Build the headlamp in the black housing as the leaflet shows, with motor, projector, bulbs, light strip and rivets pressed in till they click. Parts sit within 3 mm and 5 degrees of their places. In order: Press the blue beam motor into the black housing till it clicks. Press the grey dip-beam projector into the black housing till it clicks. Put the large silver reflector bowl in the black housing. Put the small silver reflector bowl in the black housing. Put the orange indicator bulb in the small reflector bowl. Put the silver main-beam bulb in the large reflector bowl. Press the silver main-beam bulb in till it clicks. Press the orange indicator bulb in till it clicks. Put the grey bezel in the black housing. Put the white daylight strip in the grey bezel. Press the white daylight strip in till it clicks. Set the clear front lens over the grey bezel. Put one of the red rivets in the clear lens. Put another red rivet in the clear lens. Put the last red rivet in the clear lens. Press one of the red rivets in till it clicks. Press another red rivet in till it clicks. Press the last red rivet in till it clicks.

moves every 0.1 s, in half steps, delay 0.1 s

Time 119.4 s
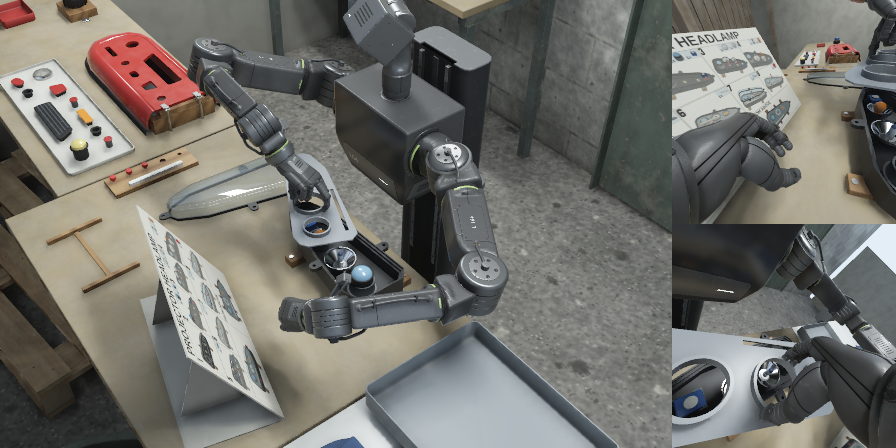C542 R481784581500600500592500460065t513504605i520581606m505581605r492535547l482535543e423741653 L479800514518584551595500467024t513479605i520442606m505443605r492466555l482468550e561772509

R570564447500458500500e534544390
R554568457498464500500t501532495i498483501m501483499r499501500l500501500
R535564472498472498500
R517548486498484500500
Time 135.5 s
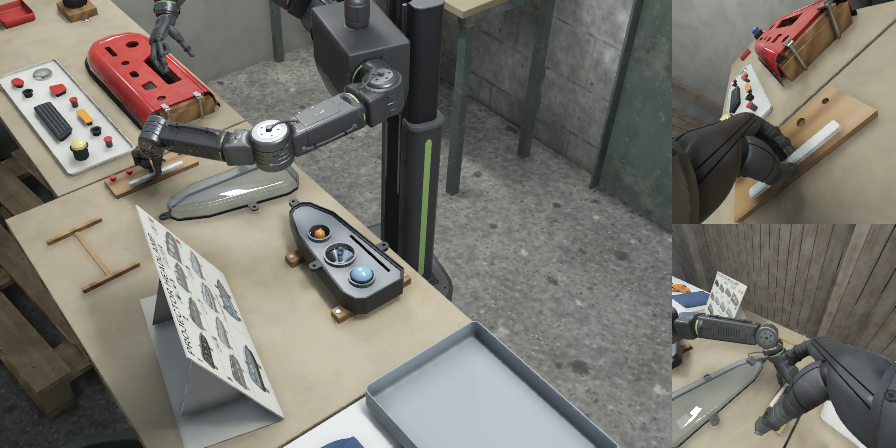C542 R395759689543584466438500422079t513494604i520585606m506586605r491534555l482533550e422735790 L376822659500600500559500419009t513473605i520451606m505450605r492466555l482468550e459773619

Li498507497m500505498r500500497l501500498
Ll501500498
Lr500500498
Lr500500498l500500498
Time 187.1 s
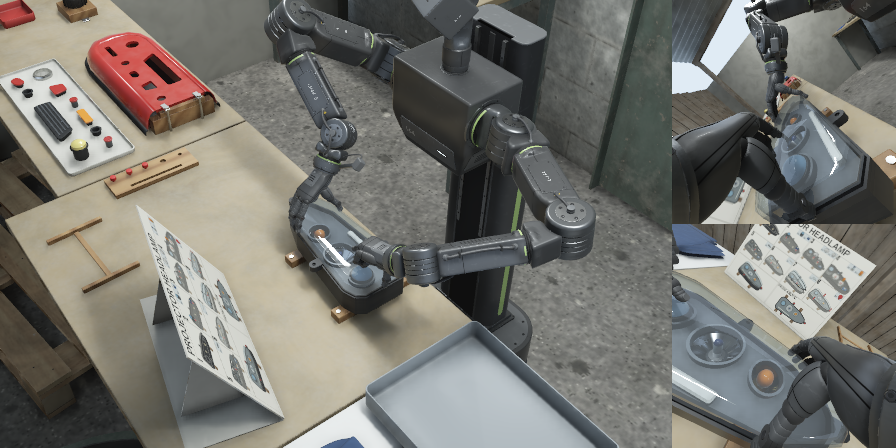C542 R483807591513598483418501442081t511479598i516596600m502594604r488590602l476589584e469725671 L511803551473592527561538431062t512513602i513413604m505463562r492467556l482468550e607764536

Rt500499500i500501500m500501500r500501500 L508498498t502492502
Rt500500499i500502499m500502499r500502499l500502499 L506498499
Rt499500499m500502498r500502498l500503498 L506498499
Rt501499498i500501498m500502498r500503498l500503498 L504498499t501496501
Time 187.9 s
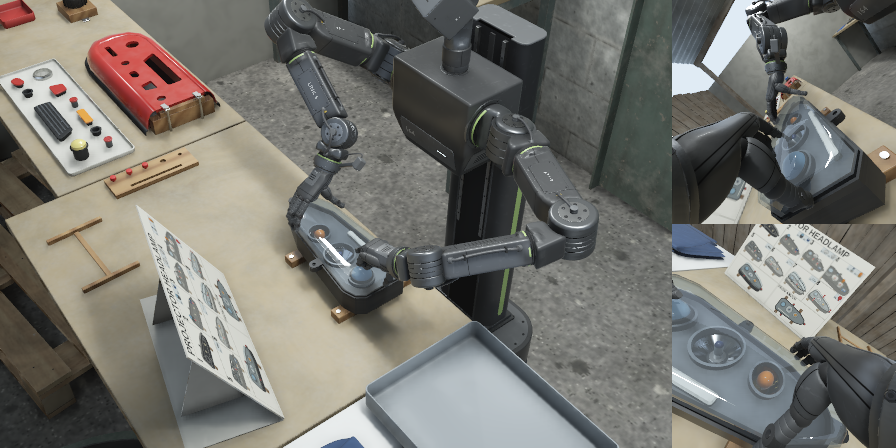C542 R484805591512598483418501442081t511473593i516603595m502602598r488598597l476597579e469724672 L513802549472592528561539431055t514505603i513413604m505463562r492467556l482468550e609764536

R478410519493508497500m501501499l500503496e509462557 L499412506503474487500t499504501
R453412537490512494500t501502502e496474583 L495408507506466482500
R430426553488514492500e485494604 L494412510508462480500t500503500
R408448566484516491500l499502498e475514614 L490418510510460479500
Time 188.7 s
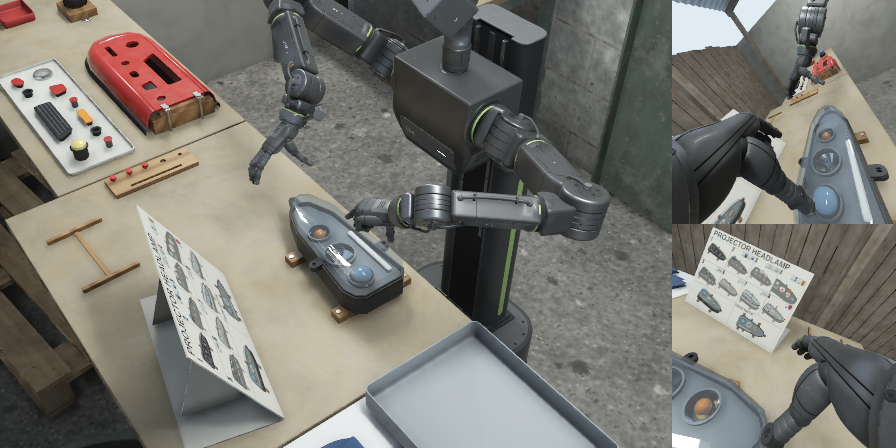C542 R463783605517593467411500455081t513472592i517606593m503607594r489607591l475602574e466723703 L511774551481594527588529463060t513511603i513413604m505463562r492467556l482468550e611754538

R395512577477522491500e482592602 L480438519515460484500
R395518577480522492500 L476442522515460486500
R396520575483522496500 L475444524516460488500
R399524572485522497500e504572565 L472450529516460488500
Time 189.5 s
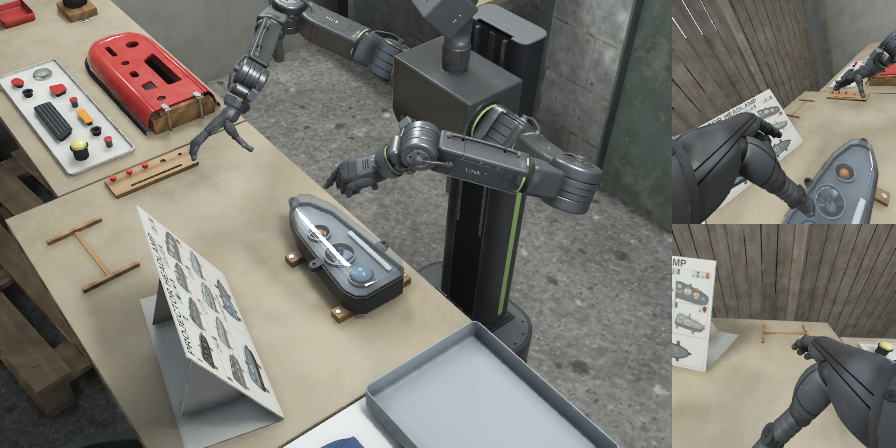C542 R424789631512582444402500479081t513472592i517606593m503607594r489607591l475602573e463750733 L501754560481591536598514516060t513511603i513413604m505463562r492467556l482468550e604739540

R401532570500522502500e500530510 L451486546517460494500
R403534569504520501500 L449502548518460496500
R403534567507520503500 L451514546518460498500
R404536565509520502500 L461528538516466498500
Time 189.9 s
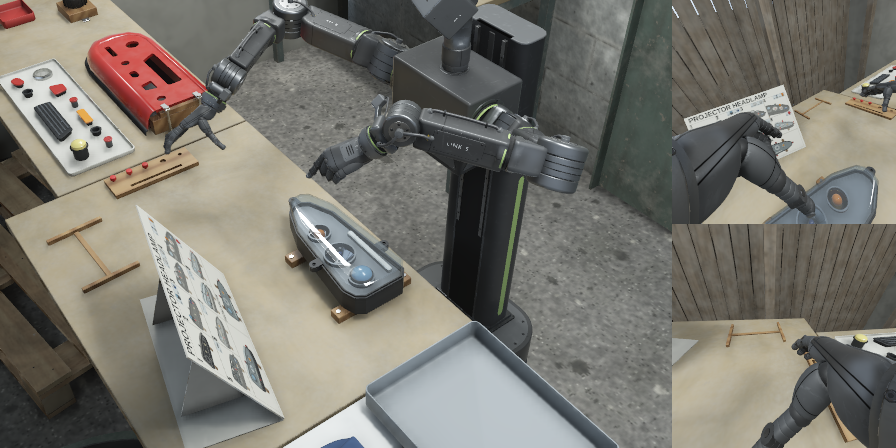C542 R406795643505582443400501492081t513472592i517606593m503607594r489607591l475602573e464755736 L492751568475588541591507541060t513511603i513413604m505463562r492467556l482468550e597730544

R404538565509520502500 L475534524514474499500
R404540565508520500500 L489530513510482500500
R406542563508518500500e479502464 L499524504506488501500
R409546560508516500500e476506456 L502514502
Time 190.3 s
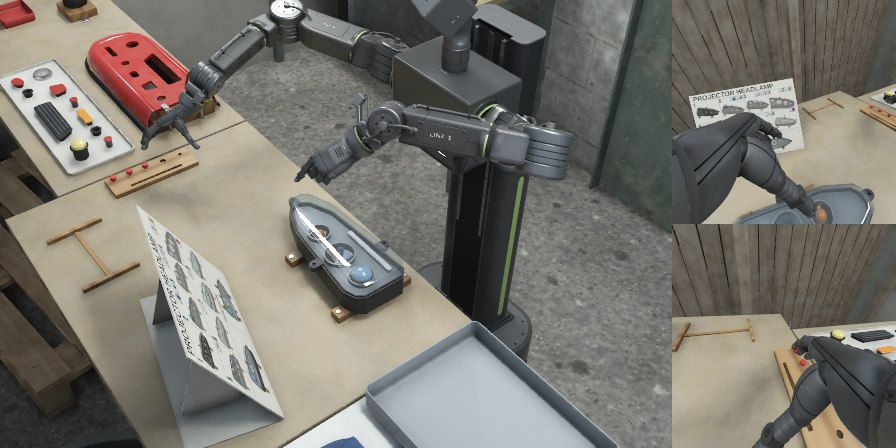C542 R387803655499584446400501504081t513472592i517606593m503607594r489607591l475602573e462757734 L485757573469584544582501557060t513511603i513413604m505463562r492467556l482468550e592726546

R414548556507516503500e475512454
R431548547503514503500e479518460 L502502500500498500500
R448542534500510502500
R470530519
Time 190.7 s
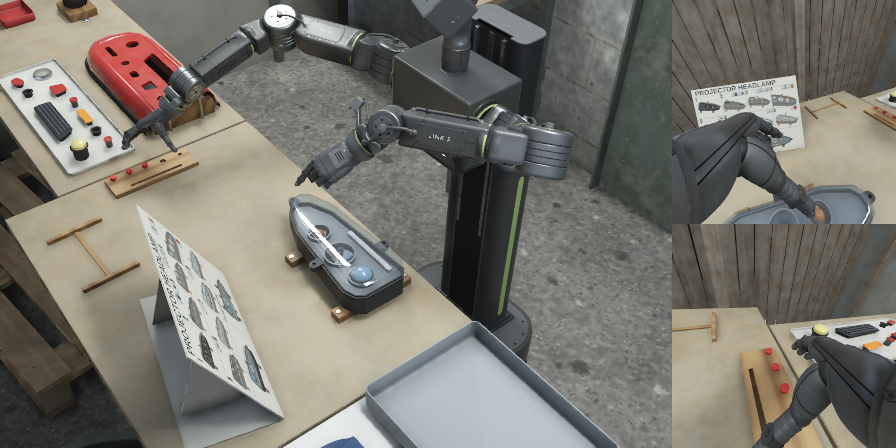C542 R371812666494586450401500513081t513472592i517606593m503607594r489607591l475602573e459759727 L485759573467584544581501559060t513511603i513413604m505463562r492467556l482468550e592726546

R486520509500504502500
R496510501
R500506500
hold
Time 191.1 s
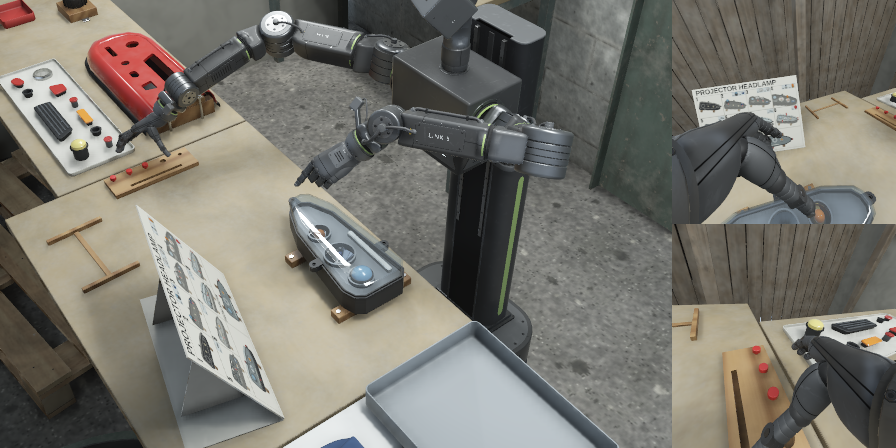C542 R367817669492586450401500516081t513472592i517606593m503607594r489607591l475602573e457761724 L485759573467584543580501559060t513511603i513413604m505463562r492467556l482468550e592726546

R502500500
hold
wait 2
Rt500501501i500499501m500499501
Rt500504503i499496504m500487503r500493503l500499501
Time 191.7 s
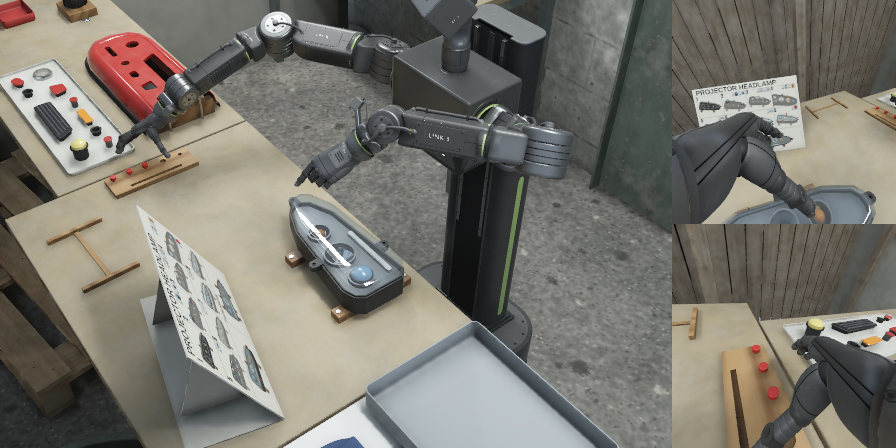C542 R367817669492586450401500516081t513472592i517606593m503607594r489607591l475602573e457762724 L485759573467584543580501559060t513511603i513413604m505463562r492467556l482468550e592726546

Rt500509507i497490508m500452498r500465507l501483512
Rt500514509i496485509m501438481r501433487l505449512
Rt501514508i496486507m502446466r502437466l507434488
Rt503509505i498491504r499461459l506448466
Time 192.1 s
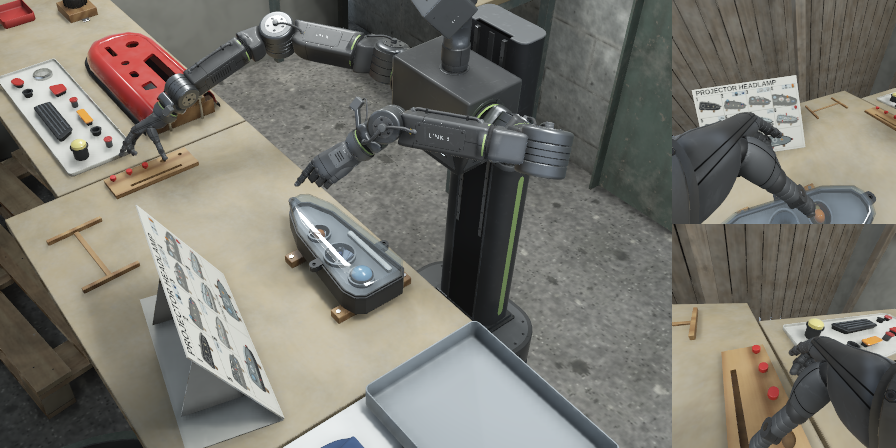C542 R367817669492586450401500516079t512482600i514595601m504553587r494557592l478570588e457762724 L485759573467584543580501559060t513511603i513413604m505463562r492467556l482468550e592726546

Rt500505502
Rm501498494l501496484
Rl500500495
Rt499505501i500495501r501500499l500501497
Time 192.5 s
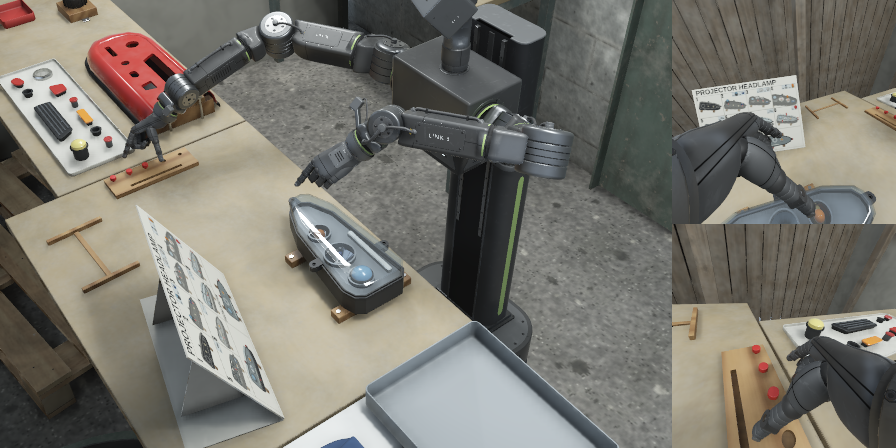C542 R367817669492586450401500516061t513489603i513589604m505537563r491534557l482532553e457762724 L485759573467584543580501559060t513511603i513413604m505463562r492467556l482468550e592726546

Rt500511501i500489501
Rt500511501i500489501
Rt500513500i500488500
Rt500512500i500487500
Rt500512500i500487500
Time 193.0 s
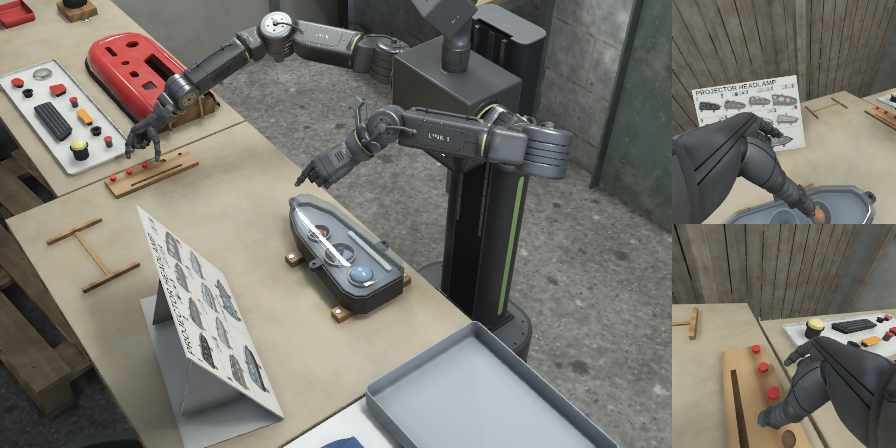C542 R367817669492586450401500516043t513501605i513577605m505537562r492534556l482533550e457762724 L485759573467584543580501559060t513511603i513413604m505463562r492467556l482468550e592726546

Rt500513500i500487500
Rt500503500i500498500r500500499
Rt500506499i500494499m500500498r500500498l501500498
Rt500499500i500497500m499500500r499500500l501500500
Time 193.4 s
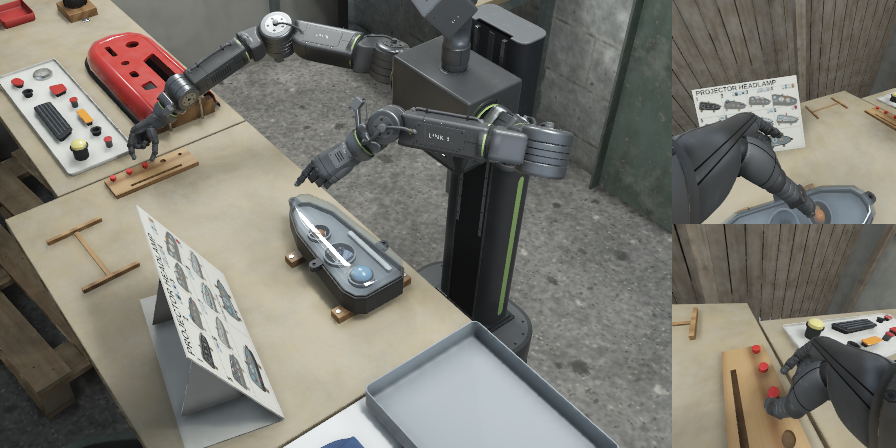C542 R367817669492586450401500516023t513514605i513563605m505537562r492534556l482533550e457762724 L485759573467584543580501559060t513511603i513413604m505463562r492467556l482468550e592726546

Rt500503500
Rt500499500i500501500m500500501r500500501
Rt500506499i500496499m500500499r500500499l500500499
Rt500502500i500499500m500500501r501500500l500499500
Rm500500501
Rt500505500i500495500m500500499r500500499l500500499
R503504497500500498500t500501500i500500501m500501500r499500500l500501500
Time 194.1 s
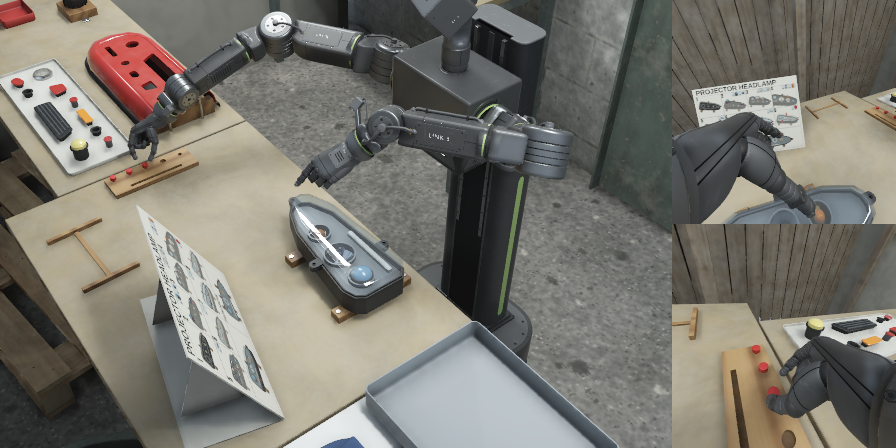C542 R367817669492586450401500516017t513518604i513559605m505536562r492534555l482532550e457762724 L485759573467584543580501559060t513511603i513413604m505463562r492467556l482468550e592726546

R505516495499500496500t500506499i500495499m500500499r499500499l500501499
R507522494t500498500i500503500m500500501r500500501l500500501
R505520497
R504512499
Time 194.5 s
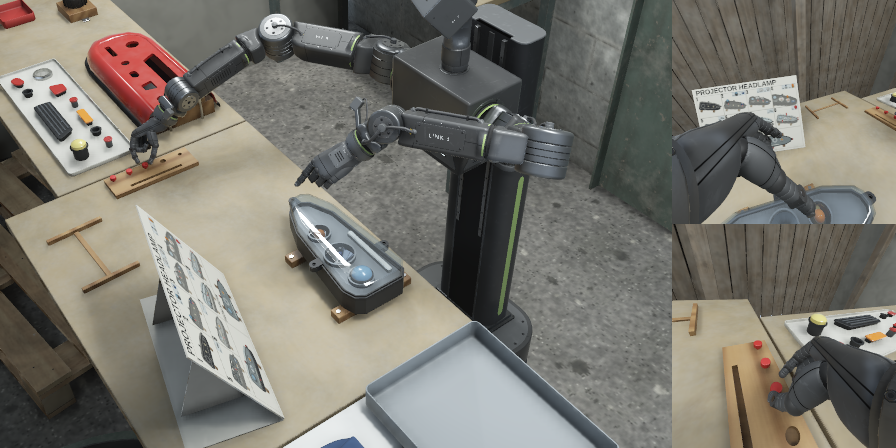C542 R367820668493586450401501516013t513521604i513557605m505536562r492534555l482533550e457763723 L485759573467584543580501559060t513511603i513413604m505463562r492467556l482468550e592726546

R504506499
R504504499
hold
hold
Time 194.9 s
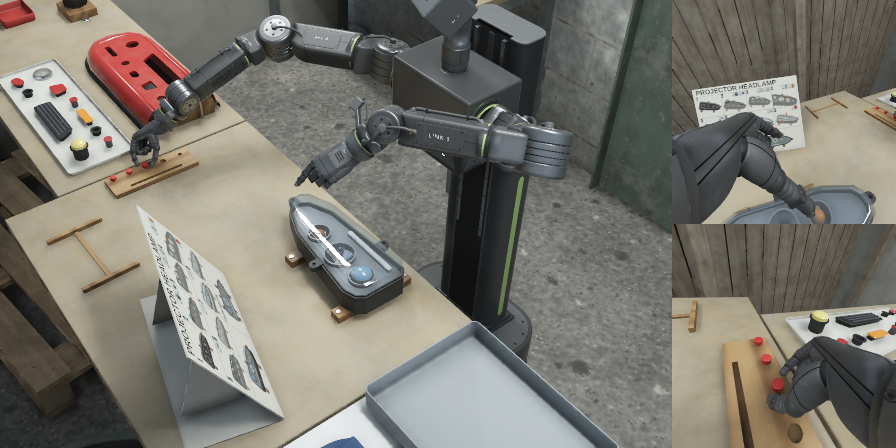C542 R367822668493586450401501516016t513519604i513560605m505537562r492534556l482533550e456763723 L485759573467584543580501559060t513511603i513413604m505463562r492467556l482468550e592726546

hold
Rt500504500i500496500
hold
Rt500504500
Rt500503500i500496500
Rt500503500i500496500
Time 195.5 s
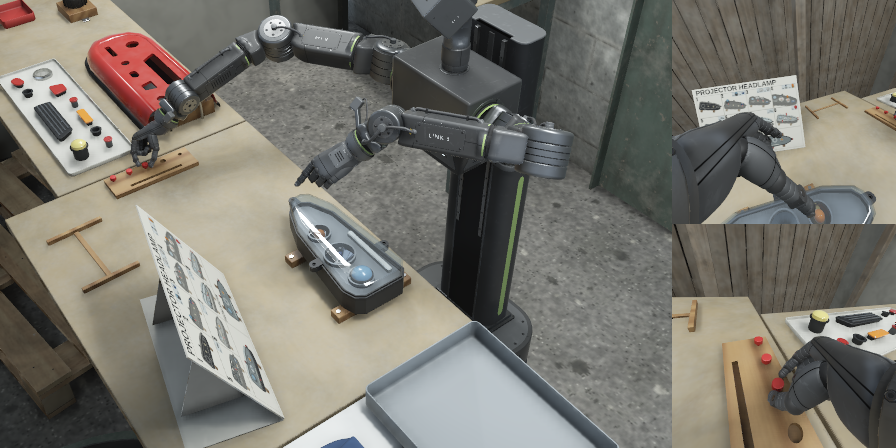C542 R367822668493586450401501516011t513523604i513556605m505537562r492534556l482533550e456763723 L485759573467584543580501559060t513511603i513413604m505463562r492467556l482468550e592726546

hold
Rt500503500i500496500
Rt500503500i500496500
Ri500496500
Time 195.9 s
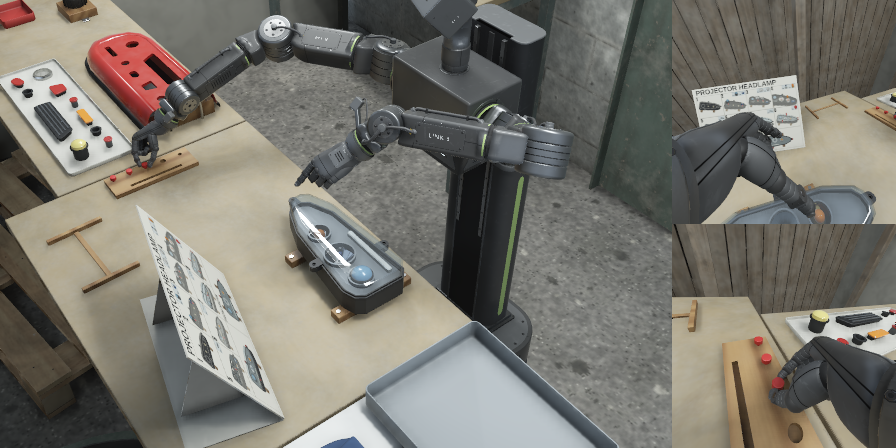C542 R367822668493586450401501516006t513526604i513552605m505537562r492534556l482533550e456763723 L485759573467584543580501559060t513511603i513413604m505463562r492467556l482468550e592726546

Rt500501499i500498499
Rt500506498i501494498m500500498r500500498l500500498
Rt500507498m500500497l501500498
Ri501494498r500500497
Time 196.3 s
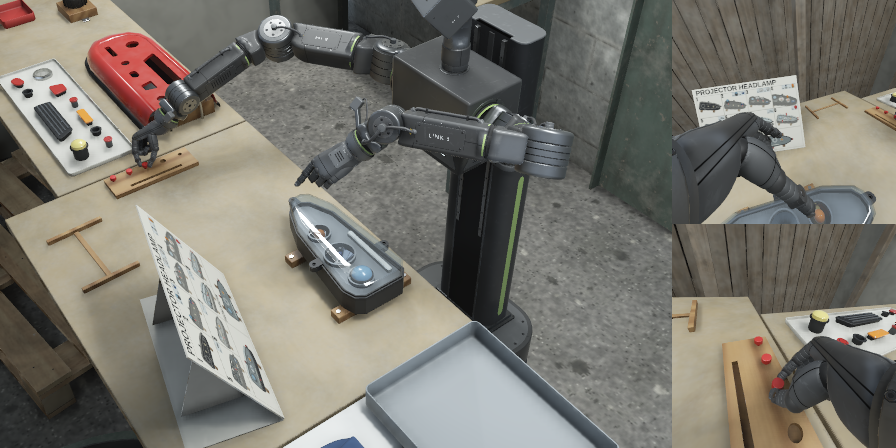C542 R367822668493586450401501516005t513526604i513550605m505537561r492534555l482533549e456763723 L485759573467584543580501559060t513511603i513413604m505463562r492467556l482468550e592726546

Rm500500497l501500498
Rm500500497r500500498
Rr500500498l500500498
Rm500500497r500500498l500500498
hold
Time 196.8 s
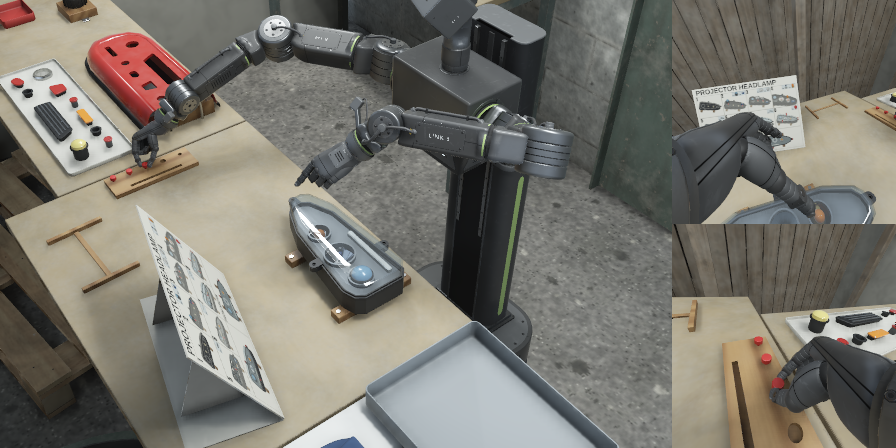C542 R367822668493586450401501516005t513526604i513550605m505537557r492533552l482533547e456763723 L485759573467584543580501559060t513511603i513413604m505463562r492467556l482468550e592726546

R502492500m500500498r500500498l500501498
R502480500
R506468499500498500500
R513460495500496500500
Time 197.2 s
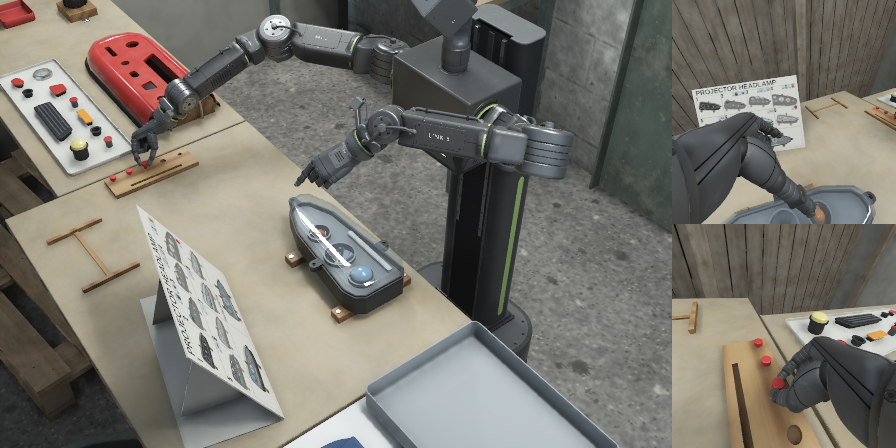C542 R367821668493586450401501516005t513526604i513550605m505537555r492533550l482534544e456763723 L485759573467584543580501559060t513511603i513413604m505463562r492467556l482468550e592726546

R530454487500490500500t501507498m500501499r500501499l500501499
R555452473500482500500
R579452458500476500500e519476537
R595456448500472500500
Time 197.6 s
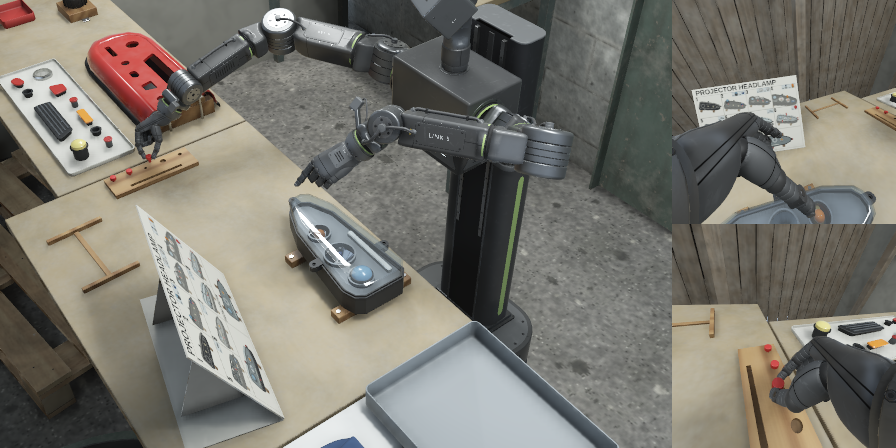C542 R373813665497586450400501509005t513527604i513550605m505538554r492534549l482535544e458761727 L485759573467584544580501559060t513511603i513413604m505463562r492467556l482468550e592726546

R602462444500468500500r499501499
R606466443500464500500
R608470441500462500500
R609474440500460500500
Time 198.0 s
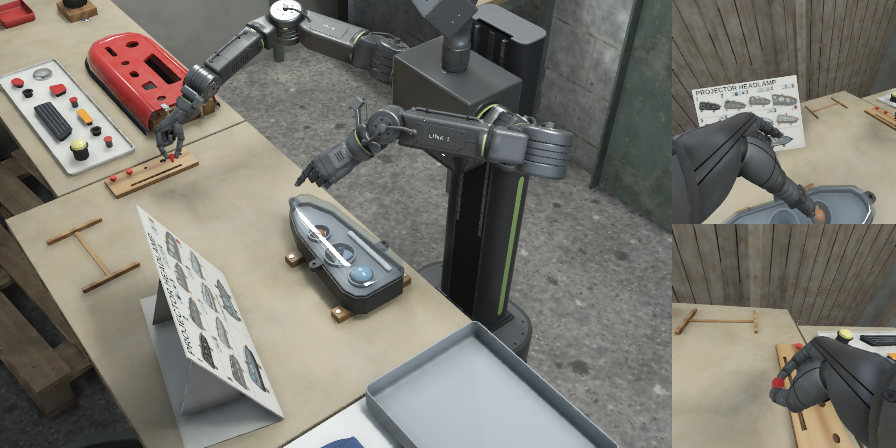C542 R391806655506587450401501489005t513527604i513551605m505538554r491535548l482535543e462758734 L485759573467584544580501559060t513511603i513413604m505463562r492467556l482468550e592726546

R609478440500458500500
R609478440498458498500e506492507
R609480440498458498500
R609482438500458498500
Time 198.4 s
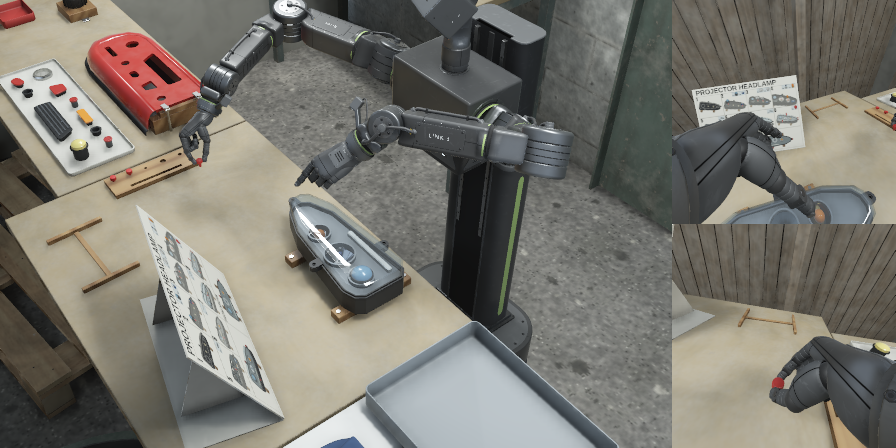C542 R411802644518587453406500465005t513527604i513551605m505538554r491535548l482535543e464758738 L485759573467584543580501559060t513511603i513413604m505463562r492467556l482468550e592726546

R611484438500458500500
R611486438500458500500
R611486438498458500500
R611488438498460498500e485484469
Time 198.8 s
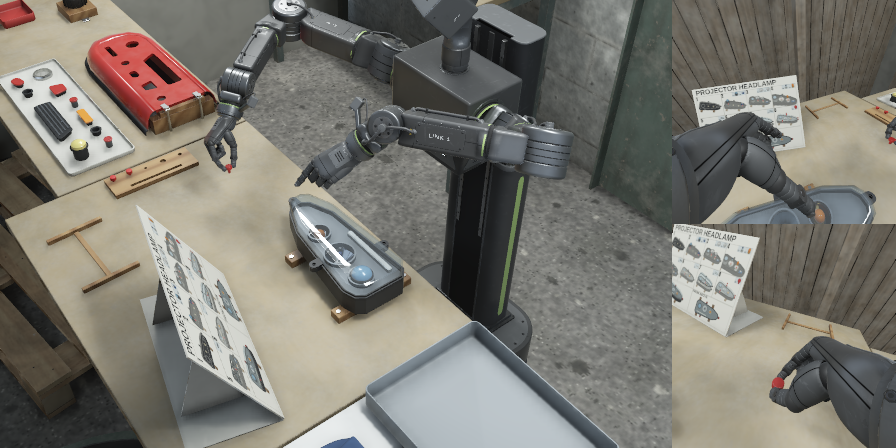C542 R430800634528587459418500443005t513527604i513551605m505538554r491535548l482535543e464757736 L485759573467584543580501559060t513511603i513413604m505463562r492467556l482468550e592726546

R609490438500462498500e483476463
R611490438500464498500
R611494440500466500500
R608498441498468500500
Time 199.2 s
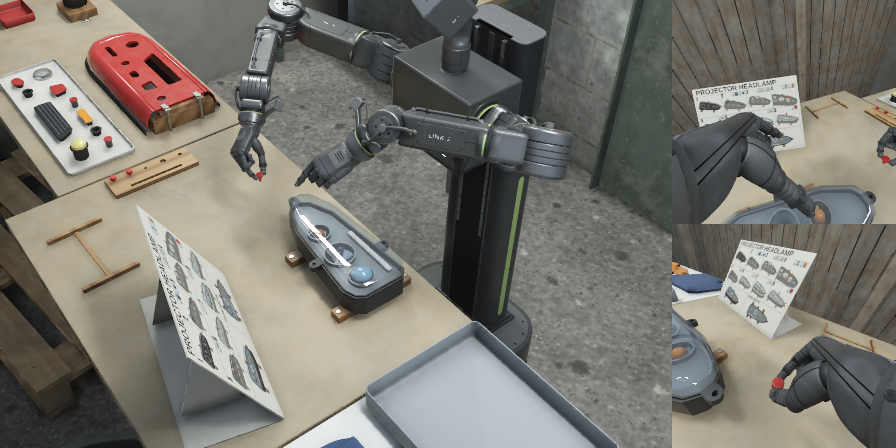C542 R450798623537587467433500426005t513527604i513551605m505538554r491535548l482535543e461753730 L485759573467584543580501559060t513511603i513413604m505463562r492467556l482468550e592726546

R595506450498472498500
R571516461500480498500
R546522475500488498500
R522522489e493498479
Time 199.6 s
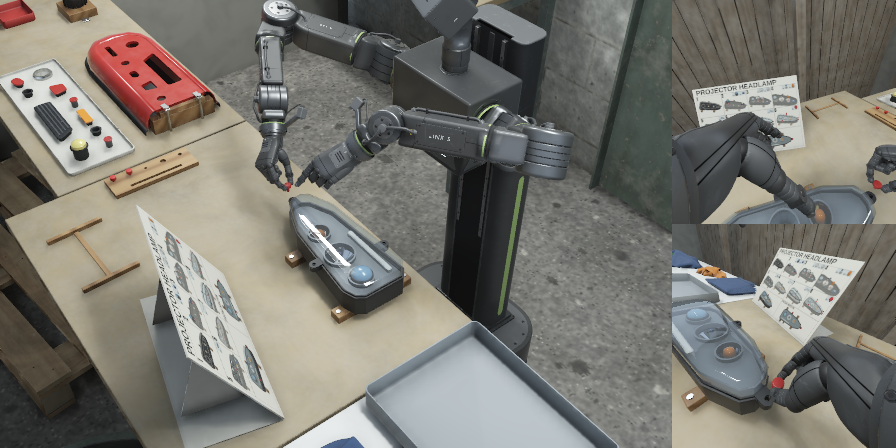C542 R465800615542586472446500416005t513527604i513551605m505538554r491535548l482535543e458751722 L485759573467584543580501559060t513511603i513413604m505463562r492467556l482468550e592726546

R510518498
R504512501
hold
hold
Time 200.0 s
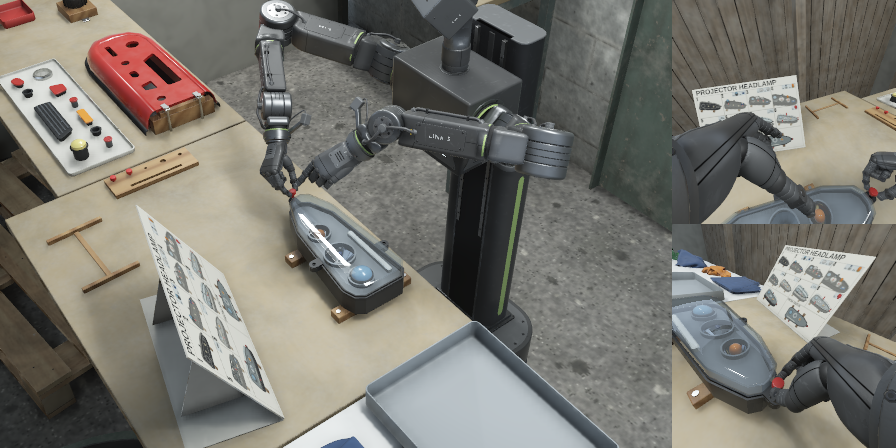C542 R467803614543586473447500415005t513527604i513551605m505538554r491535548l482535543e457751719 L485759573467584543580501559060t513511603i513413604m505463562r492467556l482468550e592726546

hold
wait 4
Rt502506499
R500500502
hold
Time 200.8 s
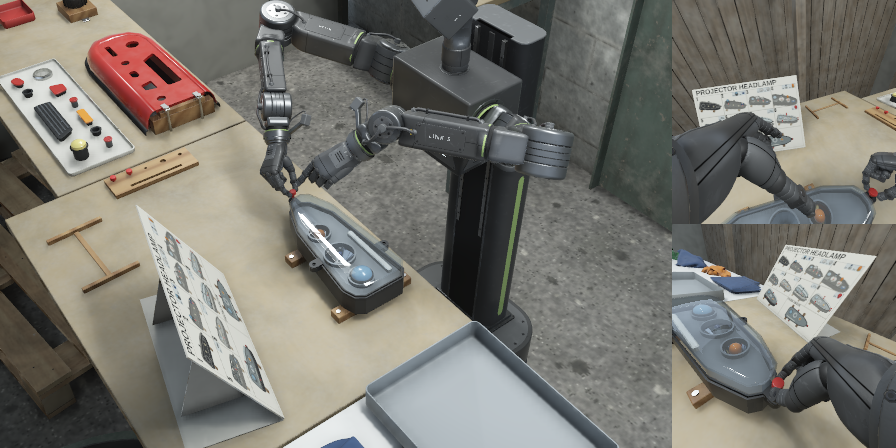C542 R467803614543586473447500415005t513527604i513550605m505538554r491535548l482535543e457751719 L485759573467584544580501559060t513511603i513413604m505463562r492467556l482468550e592726546

hold
hold
R501504504499500504500
R501508506499500506500
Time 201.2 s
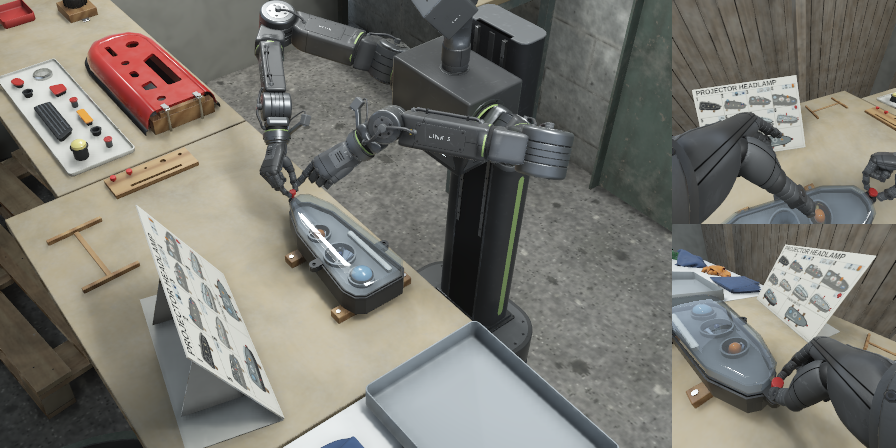C542 R467803614543586473447500415005t514527604i513550605m505538554r491535548l482535543e457751720 L485759573467584544580501559060t513511603i513413604m505463562r492467556l482468550e592726546

R501508506499500506500
R503506503
R502508502
R502510502
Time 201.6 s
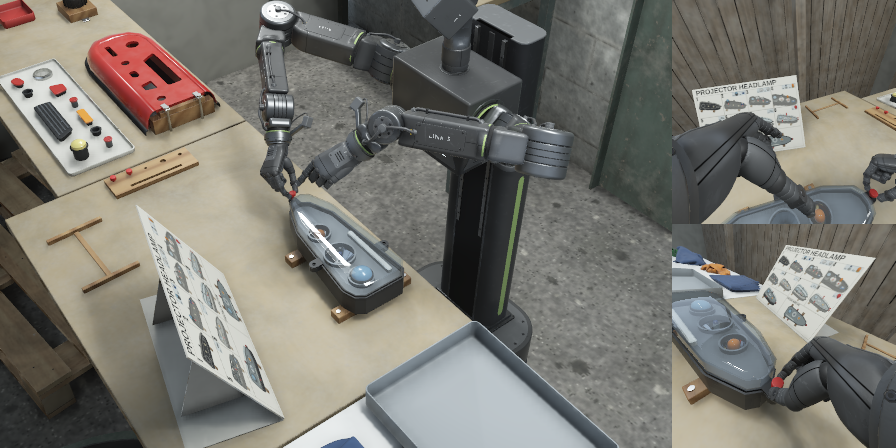C542 R467805615540587473447498415005t514527604i513550605m505538554r491535548l482535543e457752720 L485759573467584544580501559060t513511603i513413604m505463562r492467556l482468550e592726546

R502510502t500507498
R502510502
R502510502
R502510502
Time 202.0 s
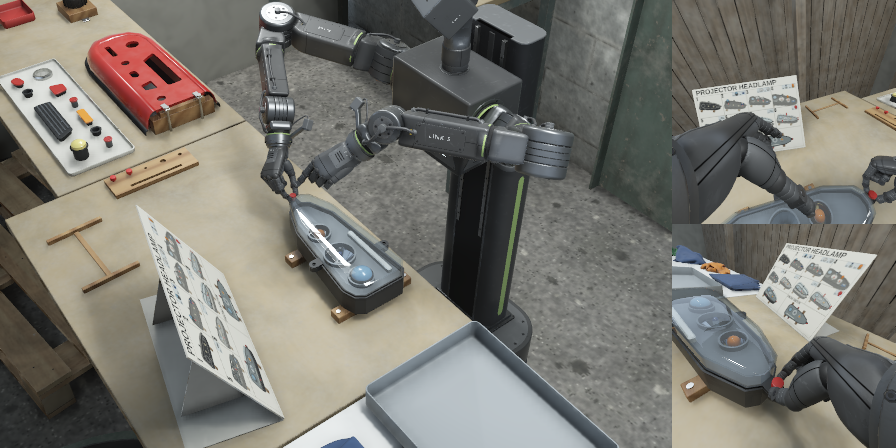C542 R467807615540587472447498415005t514527604i513551605m505538554r491535548l482535543e457753720 L485759573467584544580501559060t513511603i513413604m505463562r492467556l482468550e592726546

hold
hold
hold
Rt500505499i501495499
Rt500502500i500498500
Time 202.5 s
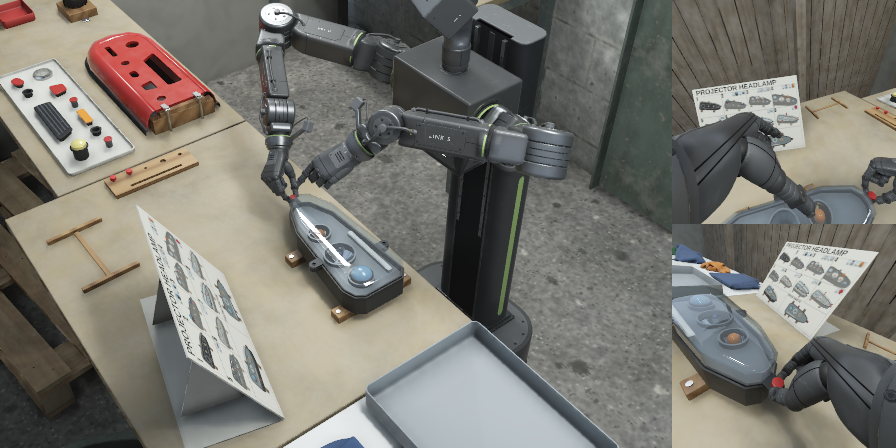C542 R467808615540587473447498415005t514527604i513551605m505538554r491535548l482535543e457753720 L485759573467584544580501559060t513511603i513413604m505463562r492467556l482468550e592726546

Rt500499500i500501500
Rt500499500
Rt500498500i500502500
Rt500498500i500503500
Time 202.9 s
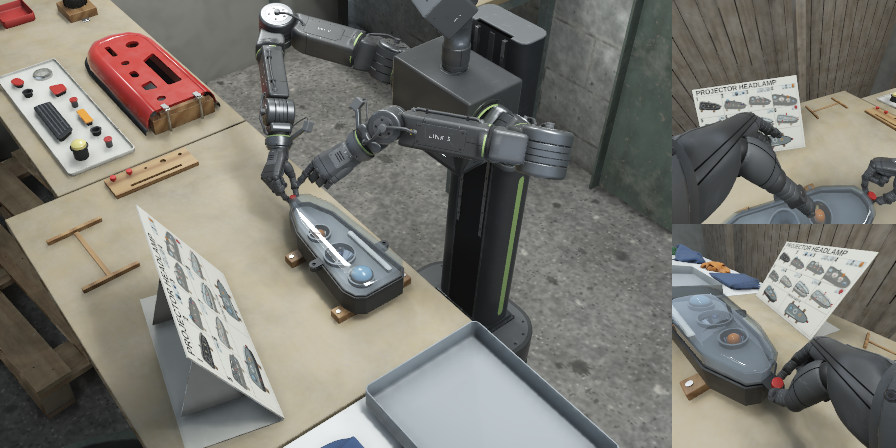C542 R467808615540587473447498415007t514525605i513552605m505538554r491535548l482535543e457753720 L485759573467584544580501559060t513511603i513413604m505463562r492467556l482468550e592726546

Rt500495500i500505500m500500501r500500501l500500501
Ri499505500m500499504r500500503l500498502
Rt499497500m500500504r500499503l501498503
Rm500500505r501498503l500499502
